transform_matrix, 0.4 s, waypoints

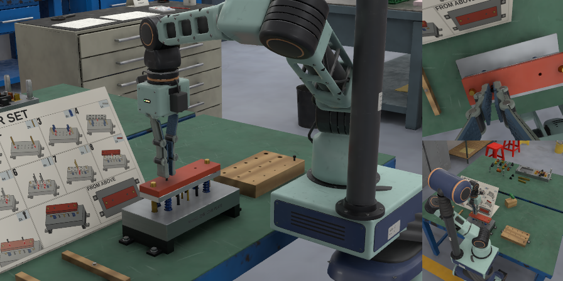R 318 226 973, 0 0 -100, 0 -100 0, 7. Base. Camera -624 1220 1484, 60 -73 -32, -77 -63 -1
matrix: 1.000 0.002 0.005 0.318 0.002 -1.000 -0.004 0.226 0.005 0.004 -1.000 0.973; gripper: 0.007
base: 0.000 0.000 0.000

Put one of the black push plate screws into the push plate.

matrix: 0.993 -0.115 0.003 0.319 -0.115 -0.993 -0.005 0.226 0.003 0.004 -1.000 0.964
